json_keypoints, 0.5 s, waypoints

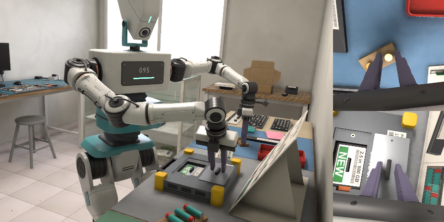R 511 89 67, -22 40 -89, 88 48 -1, 28. L 285 510 32, 0 0 -100, 66 -75 0, 28. Base. Camera 1172 -663 492, -77 59 -23, 60 80 5
{"right": {"points": [537.4, 40.5, 173.1, 489.5, 77.3, 66.7, 531.7, 100.1, 66.4]}, "left": {"points": [285.5, 510.1, 151.5, 300.9, 492.3, 31.4, 269.2, 528.6, 31.7]}, "base": [0.0, 0.0, 0.000]}

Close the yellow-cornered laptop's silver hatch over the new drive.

{"right": {"points": [536.9, 40.2, 171.1, 501.8, 84.0, 64.5, 519.4, 93.4, 64.5]}, "left": {"points": [285.0, 510.0, 150.4, 291.4, 502.9, 30.3, 278.2, 518.1, 30.4]}, "base": [-0.4, 0.1, 0.000]}
